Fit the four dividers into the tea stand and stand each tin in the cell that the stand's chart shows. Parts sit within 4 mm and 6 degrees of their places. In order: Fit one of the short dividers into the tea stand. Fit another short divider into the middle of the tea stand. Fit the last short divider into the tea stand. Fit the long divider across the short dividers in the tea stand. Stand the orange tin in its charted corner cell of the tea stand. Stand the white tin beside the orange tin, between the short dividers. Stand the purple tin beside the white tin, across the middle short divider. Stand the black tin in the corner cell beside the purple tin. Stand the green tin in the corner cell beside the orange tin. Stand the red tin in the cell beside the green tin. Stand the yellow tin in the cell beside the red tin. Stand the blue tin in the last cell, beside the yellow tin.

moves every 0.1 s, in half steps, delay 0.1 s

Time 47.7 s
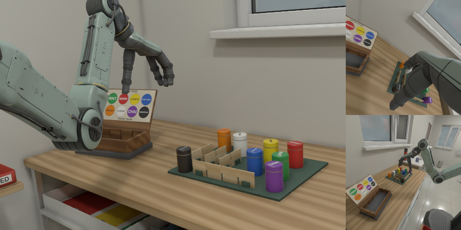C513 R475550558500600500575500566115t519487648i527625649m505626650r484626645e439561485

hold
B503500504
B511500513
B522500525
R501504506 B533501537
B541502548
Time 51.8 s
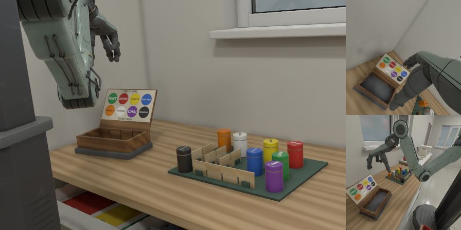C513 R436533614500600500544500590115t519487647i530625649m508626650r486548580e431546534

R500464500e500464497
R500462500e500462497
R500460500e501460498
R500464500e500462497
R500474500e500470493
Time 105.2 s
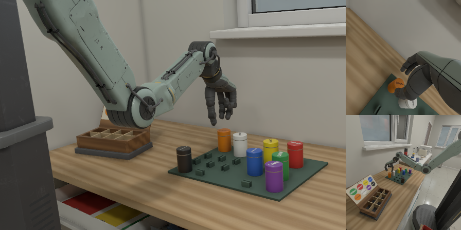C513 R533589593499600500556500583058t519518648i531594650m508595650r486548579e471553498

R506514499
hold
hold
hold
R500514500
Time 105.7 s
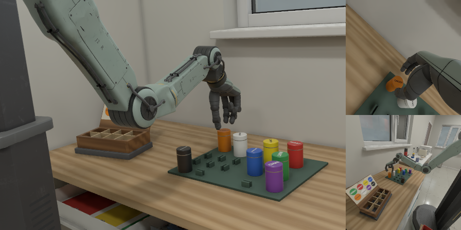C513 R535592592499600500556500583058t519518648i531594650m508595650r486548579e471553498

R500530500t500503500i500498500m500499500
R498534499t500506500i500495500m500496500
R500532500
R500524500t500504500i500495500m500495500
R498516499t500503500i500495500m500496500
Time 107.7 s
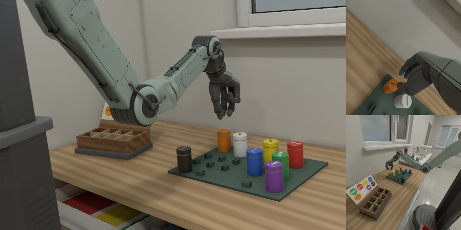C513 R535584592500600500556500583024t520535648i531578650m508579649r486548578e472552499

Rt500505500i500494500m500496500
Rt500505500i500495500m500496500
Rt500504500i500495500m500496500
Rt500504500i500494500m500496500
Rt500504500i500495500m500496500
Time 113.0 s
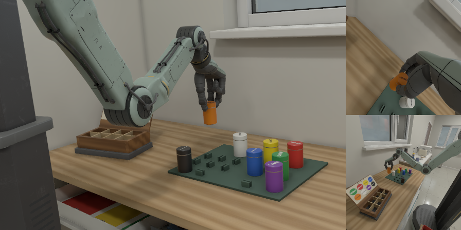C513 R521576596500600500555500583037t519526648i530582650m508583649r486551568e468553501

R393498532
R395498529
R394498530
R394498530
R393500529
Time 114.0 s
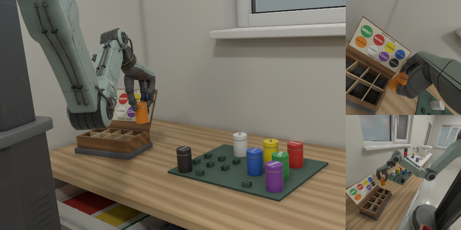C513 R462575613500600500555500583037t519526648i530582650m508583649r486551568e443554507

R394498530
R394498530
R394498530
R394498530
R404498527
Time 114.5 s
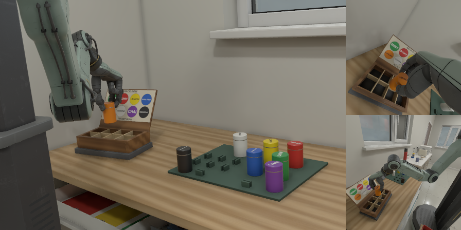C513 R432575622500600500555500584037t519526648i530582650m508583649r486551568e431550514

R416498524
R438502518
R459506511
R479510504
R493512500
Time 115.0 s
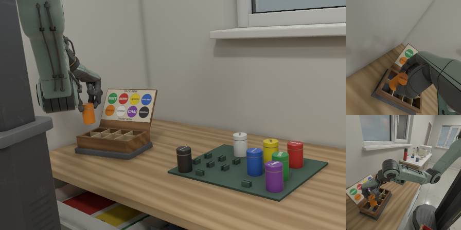C513 R414576627500600500555500584037t519526648i530582650m508583649r486551568e421544519

R500508500
hold
hold
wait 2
R503510500502500501500
R503520500503500502500
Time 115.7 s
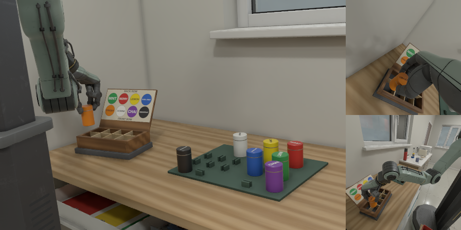C513 R414577627500600500554500584037t519526648i530582650m508583649r486551568e421544519

R501530498
R500534500
R500538500
R500536500
R501540498
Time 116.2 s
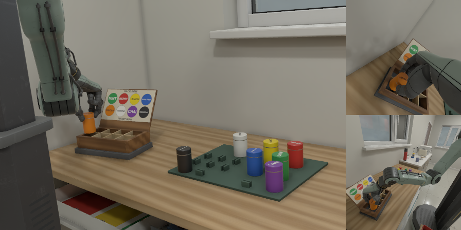C513 R414585627499600501554500584037t519526648i530582650m508583649r486551568e422546517

R501544498
R500540500
R500528500
R500518500
R500510500
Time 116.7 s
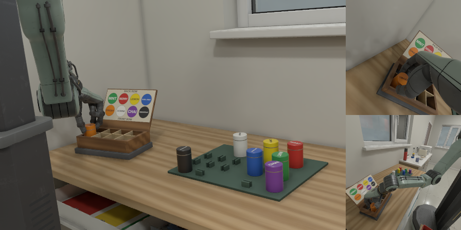C513 R414596627499600501555500584037t519526648i530582650m508583649r486551568e422548515

R500504500
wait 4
Rt501507499i500496499m500497499
R500498500t501500500i500499500m500499500
Rt500499500i500501500m500501500
hold
R500498500t499500500i500501500m500501500
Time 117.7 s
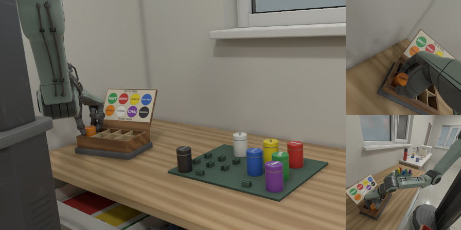C513 R414597627499600501555500584040t519524648i531583650m508584649r486551568e422548515

R500494500t500499500i500501500m500502500
R501478498t500495500i500506500m500506500r500500501
R508464496t500498500i500503500m500503500r500499503
R535458487t500496500i500505500m500504500r500498505
R567462475t500495500i500506500m500506500r500499506
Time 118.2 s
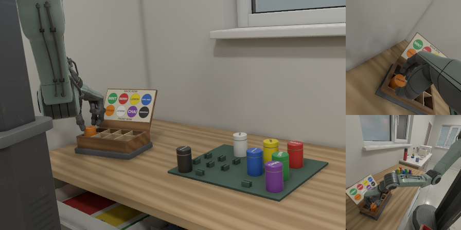C513 R416592626499600502554499584047t519521648i531588650m508588649r486550570e423548515

R588476466t500496500i500506500r500499507
R598492464r500499506
R599500462498502499500
R599502462r500500502
R599502462r500500501
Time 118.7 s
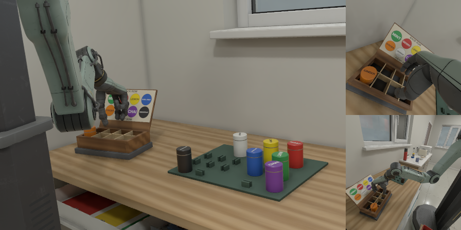C513 R441587617499600501555499583057t519517648i531594650m508594650r486548578e433555507

R599500462r500500501
R599500462
R601500463
R601500463
R599500462
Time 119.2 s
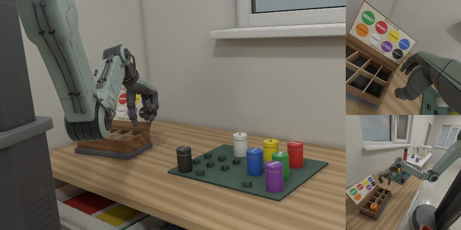C513 R468587606499600501555500583058t519517648i531594650m508594650r486548579e443559498

R599500462
R599500462498502499500
R598500464
R598500464
R599500462
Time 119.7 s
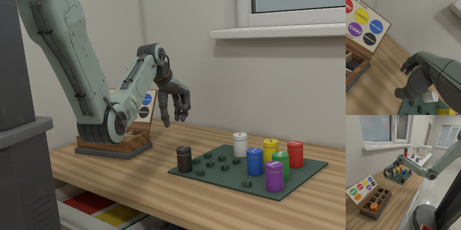C513 R496587596499600501556500583058t519517648i531594650m508594650r486548579e452560493

R599500462
R599500462
R599500462
R599500462
R598498464
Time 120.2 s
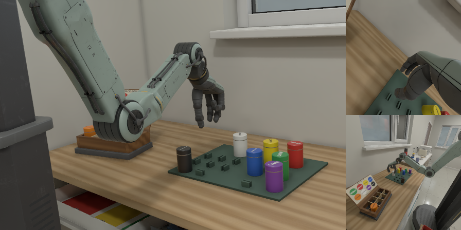C513 R523588585499600501556500583058t519517648i531594650m508594650r486548579e463559491

R591500466498502499500
R577504471
R557512478
R538516486
R518518493
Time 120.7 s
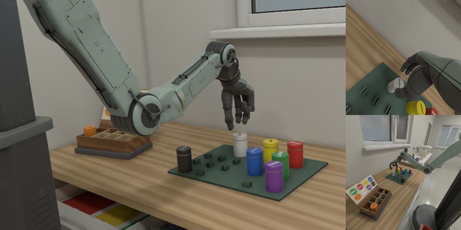C513 R544589577499600500556501583058t519517648i531594650m508594650r486548579e474556491

R504516498
R500510500
hold
hold
hold
R500514500
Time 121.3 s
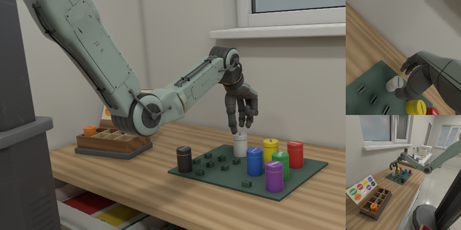C513 R546592577500600500556500583058t519517648i531594650m508594650r486548579e474556490

R500528500t500502500i500498500m500499500
R500534500t500505500i500495500m500496500
R500530500i500495500
R498522499t500505500i500495500m500496500
R500514500t500504500i500495500m500496500
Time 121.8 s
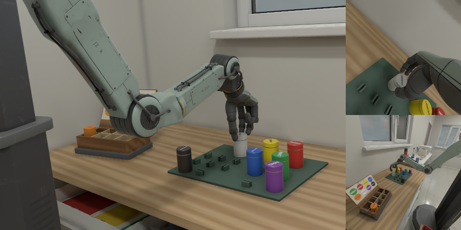C513 R546599577499600500556501583051t519521648i531590650m508591649r486548579e473556489

Rt500504500i500495500m500496500
R500502500t500503500i500495500m500496500
Rt500504500i500494500m500496500
Rt500499500i500499500m500496500
R500498500m501496500
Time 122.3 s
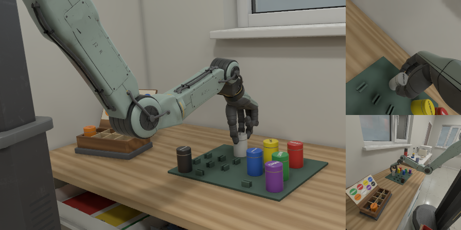C513 R546601577500600500556500583041t519525649i531584650m508585649r486548579e473557489

R500488500m501496500
R500474500t501504500i500497500m501500500
R500452500t501509499i499495499m500499499r500500498
R500434500r500500496
R500436500t501508499i499495499m499497499
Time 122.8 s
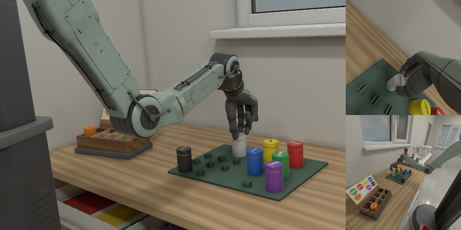C513 R546595577500600500556500583036t519526649i531582650m509582649r486548579e474556490

R500454500t500506499i500496500m499496500r500500496
R500476500t499499501i501499501m500499501r500500504
Rt499501501i501497501m500497501
Ri500496500m500497501
Rt500504500i500494499m500496500
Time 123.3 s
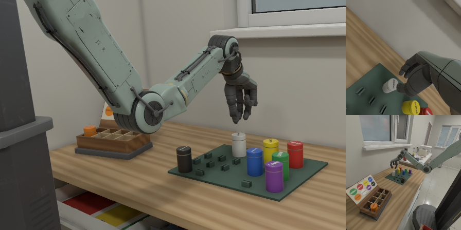C513 R546584577500600500556500583026t520532648i531577650m508579650r486548579e475555491

Rt500505500i500494500m500495500
Rm500495500
Rt500504500i500496500m500495500
Rt500504500i500494500m500495500
Rt500504500i500494500m500495500
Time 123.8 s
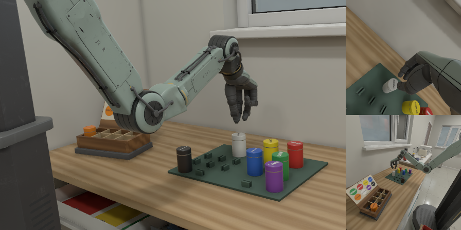C513 R546584577500600500556500583013t520538649i531569650m508572650r486548580e475555491

Rt500504500i500495500m500495500
Rt500504500i500496500m500495500
Rt500504500m500495500
R498506499t500504500
R496518499t500505500
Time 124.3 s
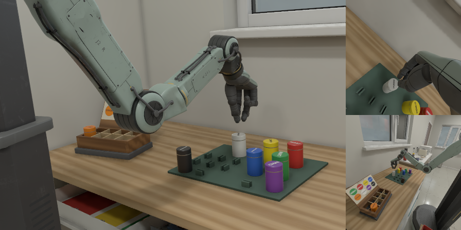C513 R546584577500600500556500583000t520544649i531562651m508564650r486548580e475555491

R496526499t500505500
R496528499t500502499i499499499m500498499
R496524499500502500500t500497500i500503500m500502500
R497518500t499485500i501515501m500512500
R500510500t500478501i502527501m500525501
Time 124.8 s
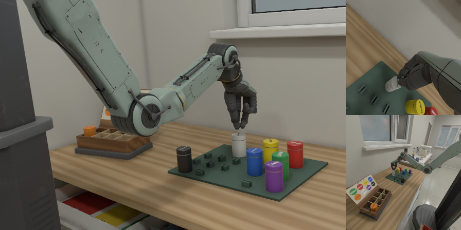C513 R545591576499600500557501582000t520548648i531562650m508562650r486548580e474556490

R500504500t500473500i501527500m500528500
Ri499518499m500521500
Ri498509499
hold
Rt500499500
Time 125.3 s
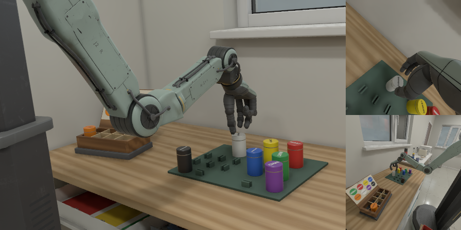C513 R545592576500600500557500582055t520519649i531593650m508593650r486548580e473556490

Ri500501500
hold
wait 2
R500514500
R500528500t500502500i500498500m500498500
R498534499t500505500i500495500m500495500
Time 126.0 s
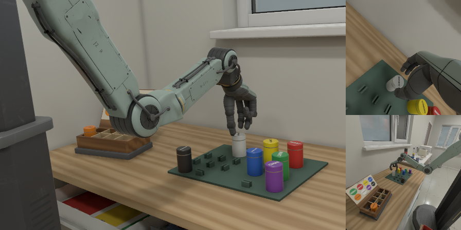C513 R545594576499600500557501582058t519518649i530594650m508594650r486548580e473556490

R500532500t500505500m500495500
R500524500t500505500i500495500m500495500
R498516499t500504500i500494500m500495500
Rt500504500i500494500m500495500
Rt500504500i500494500m500495500
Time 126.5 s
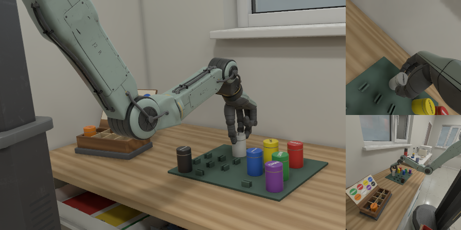C513 R545601576499600500557501582043t520524649i530586650m508587650r486548580e472557489

R500500500t500504500i500494500m500495500
Rt500499500i500499500m500494500
R500498500t500505499i500497499m500498499r500500499
R500490500t501512498i500495498m500497498r500500497
R500476500t501517497i499494499m500496498r500500496
